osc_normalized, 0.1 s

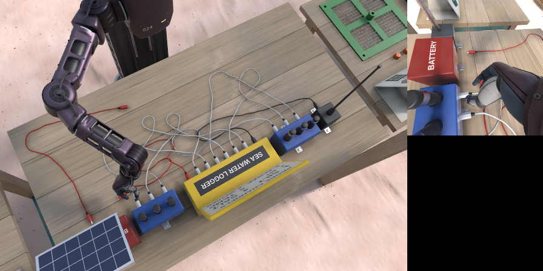R 584 -364 97, 57 6 -82, -51 -76 -41, 15, tips 12 20 104, 12 59 106, 6 36 62, -8 34 56, -18 33 50. Base. Camera 808 -299 1231, -24 21 -95, 53 85 6

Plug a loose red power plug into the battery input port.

[0.000, 0.000, 0.000, 0.000, 0.000, 0.000, 0.62, 0.000, 0.000, 0.000, 0.000, 0.000, 0.000, 0.000, 0.000, 0.000, 0.000, 0.000, 0.000, 0.000, 0.000, 0.000, 0.000, -0.073, -0.019]
